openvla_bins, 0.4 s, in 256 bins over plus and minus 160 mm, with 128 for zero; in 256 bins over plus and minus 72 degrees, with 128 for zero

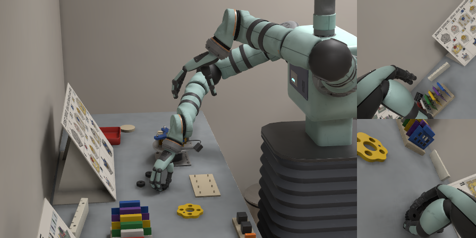R -49 214 1900, 0 94 34, -69 24 -68, 21, tips 13 22 104, 18 55 106, 4 57 105. L 42 -67 1532, -1 94 34, 99 -3 11, 81, tips 13 10 103, 18 -89 104, 3 -90 105. Base. Camera 859, 0 -94 -34

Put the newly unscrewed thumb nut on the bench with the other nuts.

128 128 128 128 128 128 76 127 119 130 128 135 130 128 131 129 128 128 128 128 128 128 255 128 128 128 128 128 128 128 128 128 128 128 128
